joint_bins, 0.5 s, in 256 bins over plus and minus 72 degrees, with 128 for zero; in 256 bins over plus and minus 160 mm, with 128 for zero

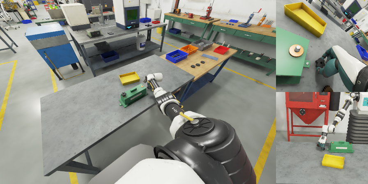R joints 39 30 38 27 -45 -7, 562 -552 23, 0 0 -100, 95 -31 0, 16, tips 15 24 124, 15 68 125, 7 44 69, -10 40 61, -21 40 55. Torso joints 457. Base. Head -36 47. Camera 57 -52 708, 55 -39 -74, -58 -81 0

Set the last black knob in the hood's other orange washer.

124 133 145 137 114 122 5 128 128 128 128 128 128 128 128 125 128 129 125 127 128 126 128 128 128 128 128 128
